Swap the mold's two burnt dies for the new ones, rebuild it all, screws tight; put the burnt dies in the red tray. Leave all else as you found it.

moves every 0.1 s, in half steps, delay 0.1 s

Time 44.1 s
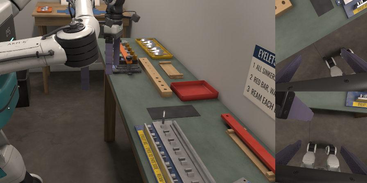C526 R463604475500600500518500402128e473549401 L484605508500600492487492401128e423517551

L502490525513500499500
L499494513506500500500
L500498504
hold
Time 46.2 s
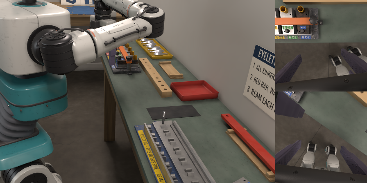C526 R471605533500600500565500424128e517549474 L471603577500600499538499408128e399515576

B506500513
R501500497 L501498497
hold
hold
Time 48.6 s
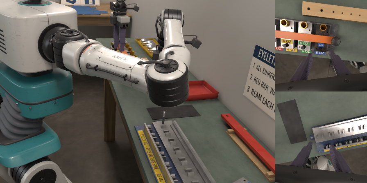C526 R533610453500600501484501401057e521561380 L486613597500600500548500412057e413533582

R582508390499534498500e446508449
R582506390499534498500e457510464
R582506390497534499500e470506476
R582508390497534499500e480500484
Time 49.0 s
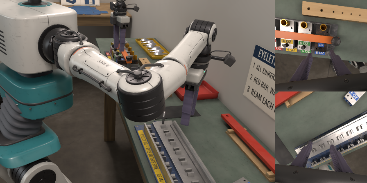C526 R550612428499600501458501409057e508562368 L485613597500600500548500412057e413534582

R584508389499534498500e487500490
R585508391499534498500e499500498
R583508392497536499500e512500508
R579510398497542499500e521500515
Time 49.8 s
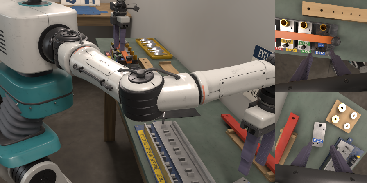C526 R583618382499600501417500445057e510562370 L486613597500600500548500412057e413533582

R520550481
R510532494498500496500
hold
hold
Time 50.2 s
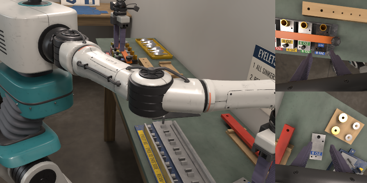C526 R588627376499600500416500445057e513562373 L486613597500600500548500412057e413533582

hold
R508512508 L503516503
R514528514 L507534506
R512542512 L507546506
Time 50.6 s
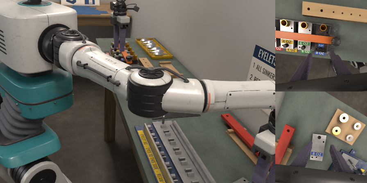C526 R589628377500600500416500445057e513562373 L486614597500600500548500412057e413534582

R504550505 L503550501
R500542500 L500542500500500500500
R500530500 L498530501
R500516500 L500514500
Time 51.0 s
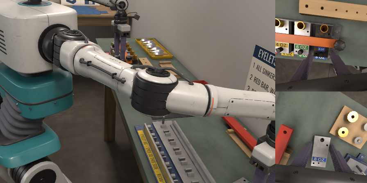C526 R590638379500600500416500445057e515563375 L487625598500600500548500412057e415539583

hold
R500500500 L498500501
hold
L500500500
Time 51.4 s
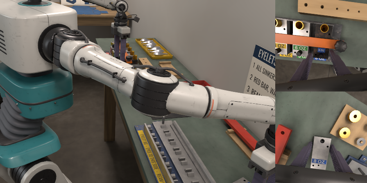C526 R590640379500600500416500445057e516563375 L487626598500600500548500412057e415540584

hold
R500500500500500500460 L500500500500500500460
R500500500500500500460 L500500500500500500460
R500500500500500500460 L500500500500500500460
R500500500500500500460 L500500500500500500460
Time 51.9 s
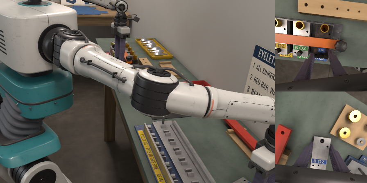C526 R590640379500600500416500445050e516563375 L486627598500600500548500412034e415540584

R500500500500500500490 L500500500500500500477
R500500500500500500490
R500500500500500500490
hold
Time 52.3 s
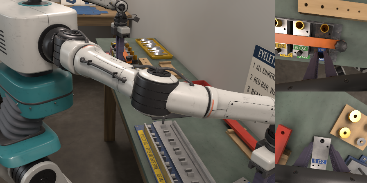C526 R590640379500600500416500445050e516563375 L486627598500600500548500412014e415540584

hold
hold
R500482500 L500484500
R500450500 L500454500
R498420505 L500426500
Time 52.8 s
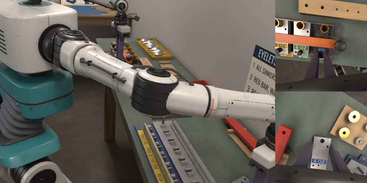C526 R590637379500600500416500445050e515563375 L487624598500600500548500412013e415539583

R493404514 L500410500
R485410532 L496418500
R476428556500496500500 L488438503
R464450584501486502500 L465462510e467472503
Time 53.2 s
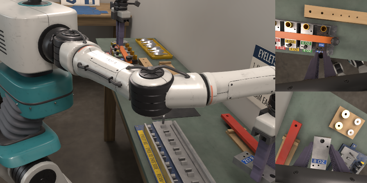C526 R588618384501600500416500445050e514561373 L486606598500600500548500412013e413532582

R452472609501474502500 L432480518
R447488622501470502500 L421494518
R443496628501472502500 L433504515
R444500630503474501500 L458508509
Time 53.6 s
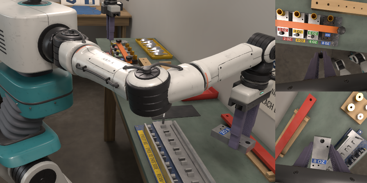C526 R577612408501600499428500430050e513561372 L472602601501600500548500412013e401527584

R445502629503474501500 Le484510509
R445502629502476504500
R444500630502476504500 L501500502
R444500630501476502500e546496554 Le500500500
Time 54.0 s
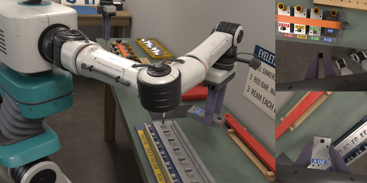C526 R565613436500600499443499418050e518561378 L469603602500600500548500412013e395528587

R443498628503476501500e546490563
R445496627503476501500
R445500627501476502500
R445500629501474502500
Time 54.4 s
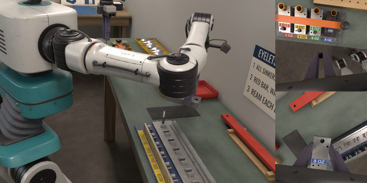C526 R553613465500600499459499409050e529560392 L469603602500600500548500412013e395528587

R445500627503474501500
R446498624502476499500
R447498626502478499500e521488617
R447498626503476501500e511490619
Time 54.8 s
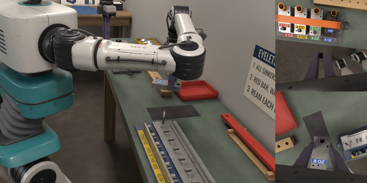C526 R541613493500600499477499403050e538559416 L469603602500600500548500412013e396528587

R447498626503476501500e500494624
R445500627502476499500e488492622
R445498627502476499500
R447496626502476499500
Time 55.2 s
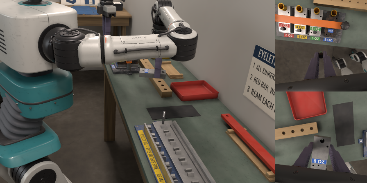C526 R528613521500600499495499400050e538557444 L469603602500600500548500412013e396528587

R447496626503476501500
R449502621503474501500
R454510612502470499500
R461526594502476499500
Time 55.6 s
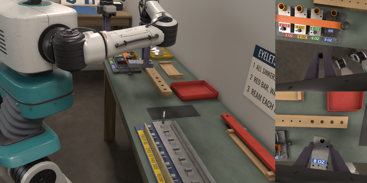C526 R516614549500600499515499401050e527556472 L469603602500600500548500412013e396528586

R470544573502488499500
R483562548
R495576524
R501578508
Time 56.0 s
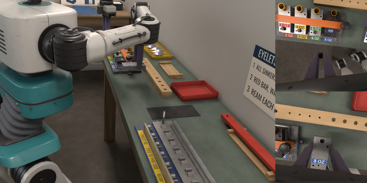C526 R510625563500600499523499403050e514560488 L469603602500600500548500412013e395528586

R503570501
R502552499
R501534497
R501516497
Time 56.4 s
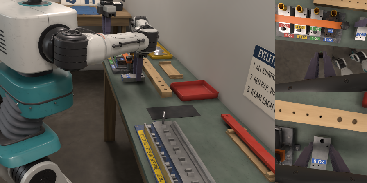C526 R510639563500600500523500403050e514568489 L469603602500600500548500412013e395529587

R502504499
hold
hold
R500498500
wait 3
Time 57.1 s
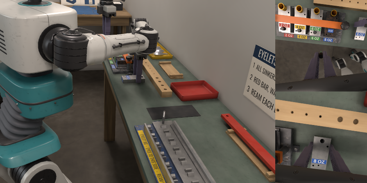C526 R510640563500600500523500403050e514569488 L469603602500600500548500412013e395529587

R500500500500500500510
R500500500500500500507
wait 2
R500498500
R500478500
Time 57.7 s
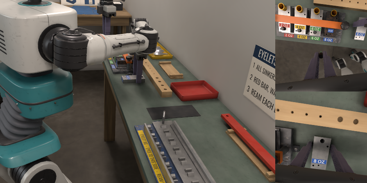C526 R510640563500600500523500403057e514569488 L469603602500600500548500412013e395529587

R501452497
R508438488
R517436478 L501500497
R533444460 L512502478
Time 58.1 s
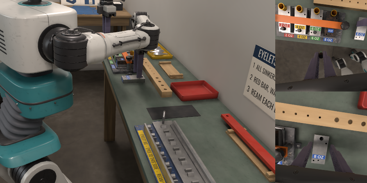C526 R511631562500600500523500403057e515564487 L469603602500600500548500412013e395529587

R550456438 L530502453
R565474421 L551500425
R573490411 L563502402
R574498406 L568506393
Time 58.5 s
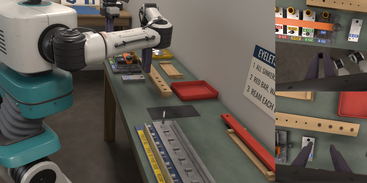C526 R521621550501600500523500403057e526560475 L475603592500600500548500412013e401527584

R572500407 L568508393e568490461
R561502423 L560520406e564496462
R548502443 L552536422e557508470
R526500470 L537556443
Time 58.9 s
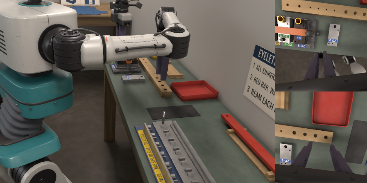C526 R537621530500600500523500403057e536560455 L489606569499600500548501412013e416526576

R509500490 L525568461
L513570479
L505564491
L502540499
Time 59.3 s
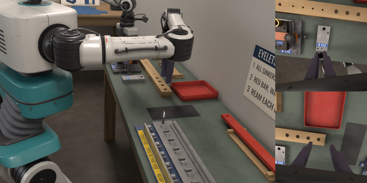C526 R541621526500600500523500403057e537560451 L495620560499600500548500412013e425531573

L502514499
hold
hold
hold
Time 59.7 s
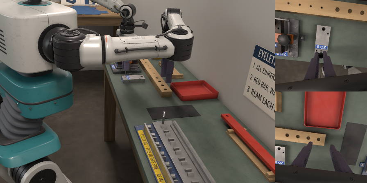C526 R541621526500600500523500403057e537560451 L496625560500600500548500412013e426534574

L498502501
L498508501
L500512500
L502512499
L500510500
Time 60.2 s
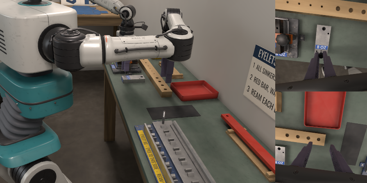C526 R540621526500600500523500403057e537560451 L496627560500600500548500412013e426535574

L500510500
L500512500
L500512500
L500510500
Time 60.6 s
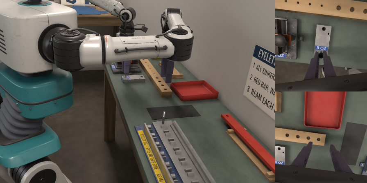C526 R540621526500600500523500403057e537560451 L496629560500600500548500412013e427536574

L500510500
L500510500
L500506500
L500502500
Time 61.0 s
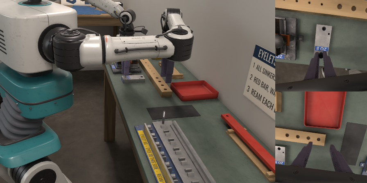C526 R540621526500600500523500403057e537560451 L496632560500600500548500412013e427537574

hold
L500502500498500501500
hold
hold
L500502500500500500529
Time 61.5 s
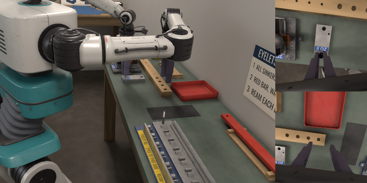C526 R540621526500600500523500403057e537560451 L496632560500600499548499412013e427537574

hold
hold
hold
hold
hold
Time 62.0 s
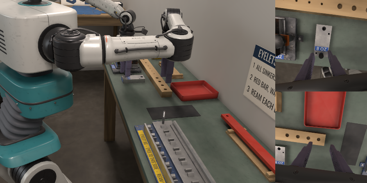C526 R541621526500600500523500403057e537560451 L496632560500600499547500412042e427537574

R498496501 L500496500
R495482498 L500476500
R489466494 L500452500
R475462487 L500434500
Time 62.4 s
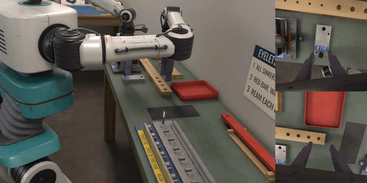C526 R540618526500600500523500403057e537559451 L496628560500600499547499412042e427536574

R462470481 L500428500
R457482479 L500440500
R460492482 L500458500
R476498488 L500480500
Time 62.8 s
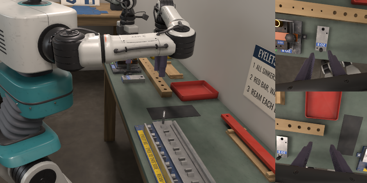C526 R531613522501600500523500403057e537557448 L496614560500600499548499412042e424530573

L500494500
hold
hold
R498500501
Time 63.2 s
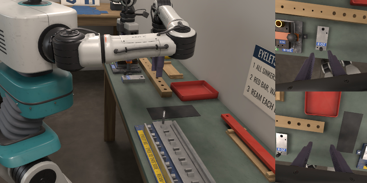C526 R530613521500600500523500403057e538557447 L496613560500600499548499412042e424529573

B500500505
B500500515
B500500526
L499500503 B500500536
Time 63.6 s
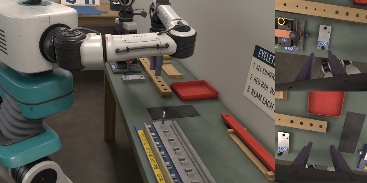C526 R528613524500600500526500403057e538557450 L493613562500600499550500413042e422529573

R499500503 B500500545
L498500501 B500500553
B500500560
L498500501 B500500566
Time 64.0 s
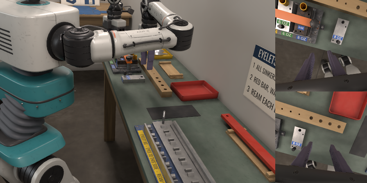C526 R518613541500600500540500408057e539557467 L478613573500600499562499422042e407529574

L498500501 B500500571
Le502494495 B500500574
R498500501 B500500576
B500500577
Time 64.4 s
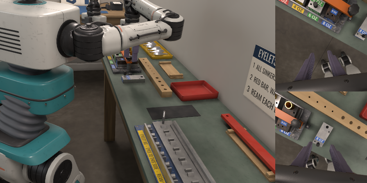C526 R498613563500600500559499420057e536557495 L452613585500600499578499438042e384529570

B500500576
B500500574
B500500570
B500500565
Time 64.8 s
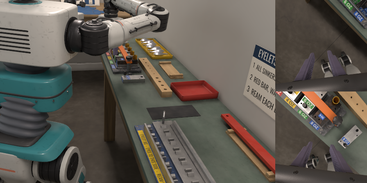C526 R473613581500600500577499436057e525557523 L423613592500600499591499458042e360528560

B500500559
B500500551
R502500499 B500500543
B500500534
